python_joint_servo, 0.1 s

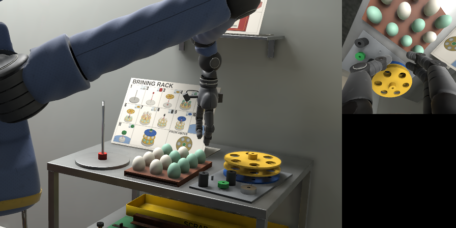R joints 120 27 -117 104 -64 19 106, 781 -72 943, 7 10 -99, 48 87 12, 36, tips 0 -30 176, 15 28 178, -15 29 178. Torso joints 564. Base. Camera -305 -1405 1358, 56 80 -20, 82 -57 4
arm.servo_j([2.087, 0.470, -2.050, 1.813, -1.120, 0.338, 1.842])
arm.gripper.move(0.036)
arm.move_thumb(0.000, -0.030, 0.176)
arm.move_index(0.015, 0.028, 0.178)
arm.move_middle(-0.015, 0.029, 0.178)
torso.move(0.564)
base.move(0.000, 0.000, 0.000)

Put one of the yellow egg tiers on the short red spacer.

arm.servo_j([2.067, 0.448, -2.073, 1.680, -1.176, 0.377, 1.856])
arm.gripper.move(0.037)
arm.move_middle(-0.015, 0.030, 0.178)
